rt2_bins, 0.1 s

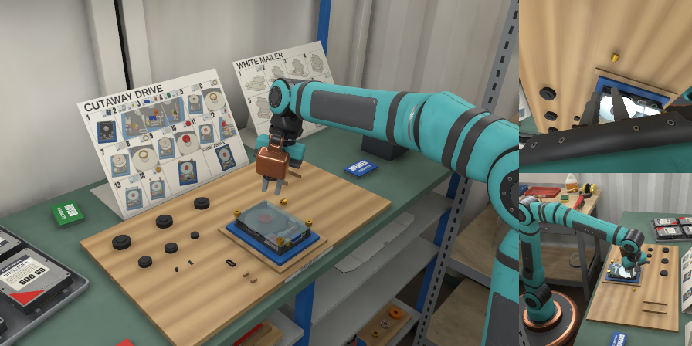R 654 -185 86, 6 22 -97, -93 -33 -13, 21. Base. Camera 170 556 647, 50 -71 -51, -81 -58 1

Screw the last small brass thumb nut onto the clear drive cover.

0 127 123 128 143 130 115 206 128 128 128
